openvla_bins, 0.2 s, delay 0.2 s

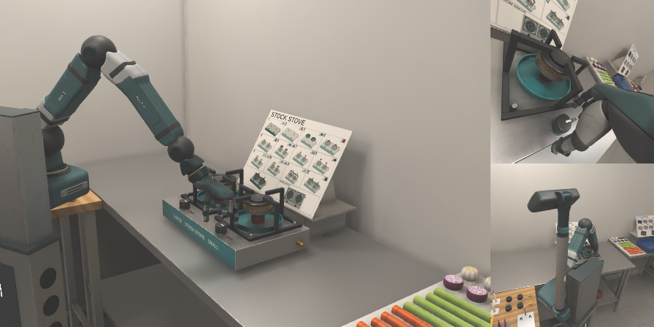R -71 164 1457, -1 96 29, 96 9 -27, 51, tips 15 2 125, 15 92 126, 7 43 74. Base. Camera 695, 1 -96 -29

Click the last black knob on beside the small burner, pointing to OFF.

111 98 124 128 128 128 184 128 128 128 128 128 128 128 128 128 128 128 128
